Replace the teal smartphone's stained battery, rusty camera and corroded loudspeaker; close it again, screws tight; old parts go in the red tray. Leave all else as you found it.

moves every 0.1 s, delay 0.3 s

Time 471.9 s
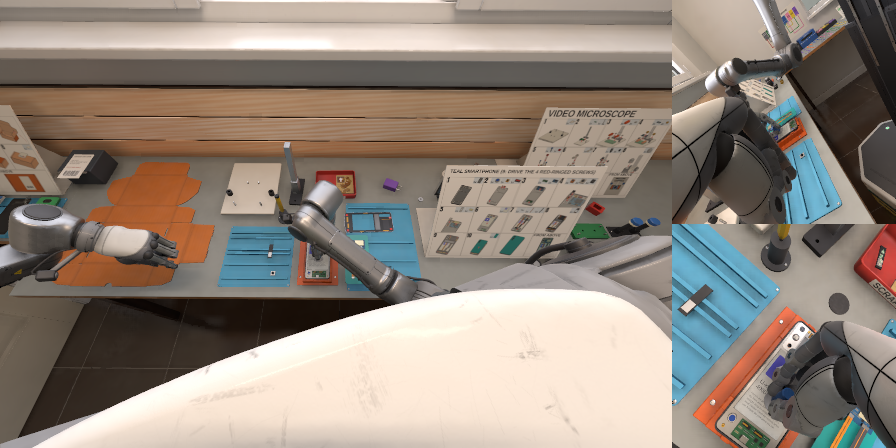C560 R487675323501581441490558580002t517540633i527557634m506560634r490536572e552644275 L399647303531595500405531500000t523452587i519448634m506453580r489456571e349564234 E482560

R502488492512500502500t503514495m500494497e521498504
R502488490514500502500e523499501
R502490490515500502500m500493497e519500495
R502492492513500502500t502513495
R502495494509500502500
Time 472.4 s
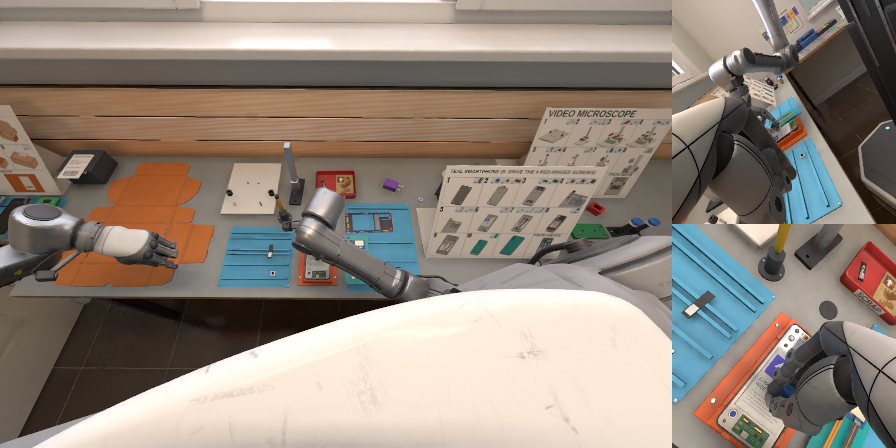C560 R487671321499590455489544589001t517542633i527558635m506562635r490536572e562643277 L399647303531595500405531500000t523452587i519448634m506453580r489456571e349564234 E482560

R501497496505500501500
hold
hold
hold
hold
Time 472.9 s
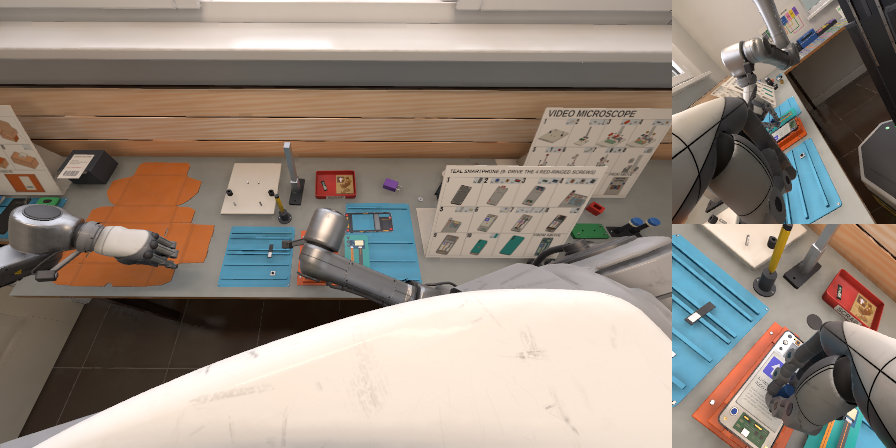C560 R487669319497595469488530595001t517542633i527558635m506562635r490536572e567643274 L399647303531595500405531500000t523452587i519448634m506453580r489456571e349564234 E482560

R501497499
R501494501
R501491505501497501500
R501491511502493501500
R501492521503489502500
R500494531505484503500
